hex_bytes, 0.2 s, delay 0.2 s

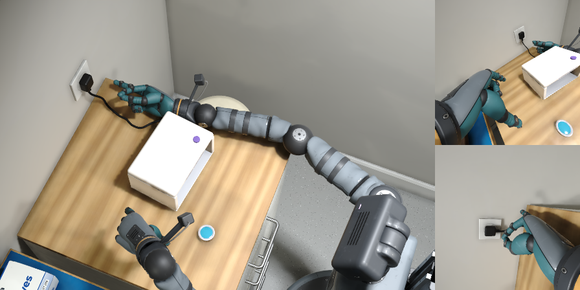R -235 1542 894, -87 -37 -32, -46 41 79, 41, tips 16 51 119, 22 56 125, 5 156 99, -9 30 78, -19 32 73. L -152 1476 516, 13 94 33, 78 11 -62, 71, tips 15 12 123, 15 -105 124, 6 -44 74, -10 -40 66, -21 -39 60. Camera 2461, 1 90 44, 100 -1 0

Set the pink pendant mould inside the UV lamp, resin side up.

7F87E37ED8007DB83ABFD8008008008008008008077EF804800800800800800800800800800800800800404800800800800800800800800800800800800800800800
